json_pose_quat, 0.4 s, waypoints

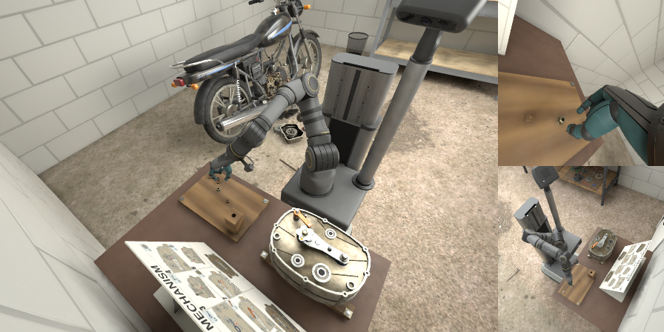R 358 -240 66, 6 -6 -100, 60 -80 9, 14, tips 13 21 104, 12 58 105, 5 36 62. Base. Camera 700 189 695, -52 -44 -73, -60 79 -6
{"arm": {"position": [0.358, -0.240, 0.066], "rotation": [0.039, 0.948, 0.316, 0.019], "gripper": 0.014, "thumb": [0.013, 0.021, 0.104], "index": [0.012, 0.058, 0.105], "middle": [0.005, 0.036, 0.062]}, "base": [0.000, 0.000, 0.000]}

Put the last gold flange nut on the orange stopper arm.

{"arm": {"position": [0.359, -0.256, 0.045], "rotation": [0.021, 0.954, 0.300, 0.006], "gripper": 0.013}}
